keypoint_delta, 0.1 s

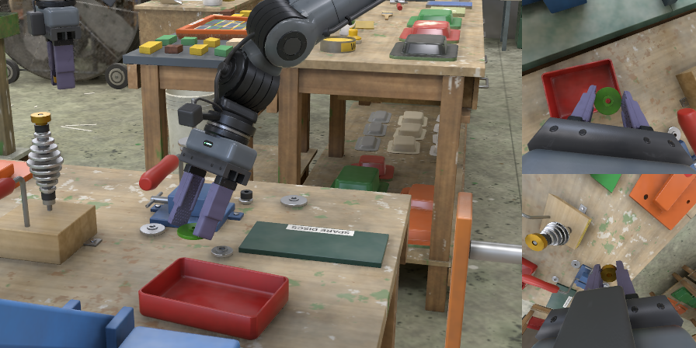R -333 281 1289, 0 100 0, -47 0 88, 27. L -94 411 975, -36 87 -33, -67 0 74, 46. Base. Camera 513, 0 33 94, 100 0 0

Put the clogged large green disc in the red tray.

R500500500487499524512499477 L501524477506500490494500507 B500500500
